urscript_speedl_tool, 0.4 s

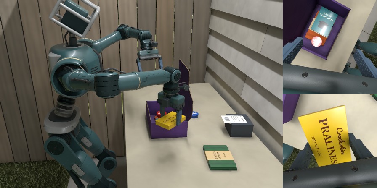R 120 562 1038, 1 100 0, 73 -1 -68, 74. L 49 459 1395, 17 87 -46, -94 2 -33, 110. Base. Camera 1547, -1 39 92, 100 1 0

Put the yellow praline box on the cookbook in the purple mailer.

speedl(in_tool([0.000, 0.000, 0.000, 0.00, 0.00, 0.00]), a=5) # right
rq_move(96) # right
speedl(in_tool([0.000, 0.000, 0.000, 0.00, 0.00, 0.00]), a=5) # left
rq_move(0) # left
set_base([-0.011, -0.004, 0.073])
